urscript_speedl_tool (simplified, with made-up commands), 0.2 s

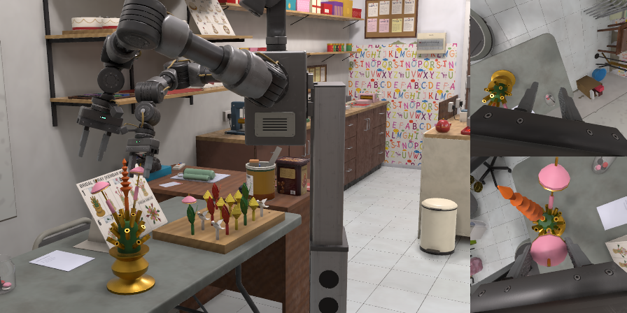R -331 407 1820, -14 93 -35, -81 9 57, 62. L -396 273 1478, -29 95 -13, -86 -32 -39, 41. Base. Camera 769, 0 19 98, 100 2 0

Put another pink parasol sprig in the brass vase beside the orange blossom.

right: speedl(in_tool([0.003, 0.003, 0.025, 0.00, 0.00, 0.00]), a=5)
right: rq_move(133)
left: speedl(in_tool([0.000, 0.000, 0.000, 0.00, 0.00, 0.00]), a=5)
left: rq_move(160)
set_base([0.000, 0.000, 0.00])
